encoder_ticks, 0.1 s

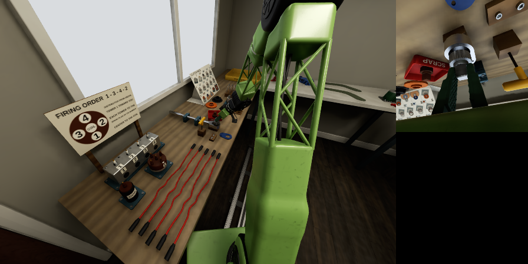R joints 9 27 122 71 30 60, 774 5 82, 38 43 -82, -75 67 0, 19. Torso joints 534. Base. Head -4 40. Camera 25 189 605, 77 -6 -64, -7 -100 0
2150,2352,3436,2859,2394,2727,19,534,0,0,2048,2001,2500

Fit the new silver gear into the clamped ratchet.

2150,2360,3441,2882,2390,2699,11,534,0,0,2048,2001,2500
